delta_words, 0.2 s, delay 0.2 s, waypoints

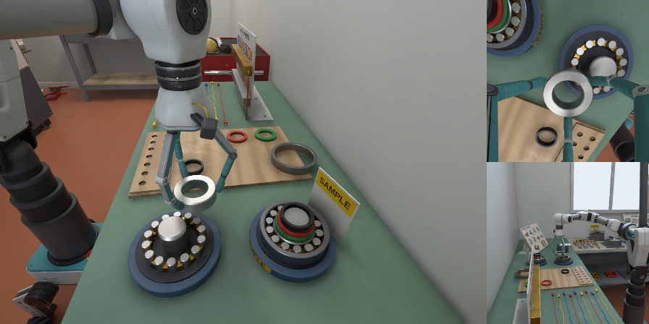R -84 307 317, 0 100 0, -100 0 -7, 77, tips 0 -44 199, 39 22 199, -39 23 200. Base. Camera 1270, 2 60 80, 100 -3 0

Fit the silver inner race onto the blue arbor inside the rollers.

R left 34 up 2 near 67 tipaway 0 close 16t500516498i478487496m523486495
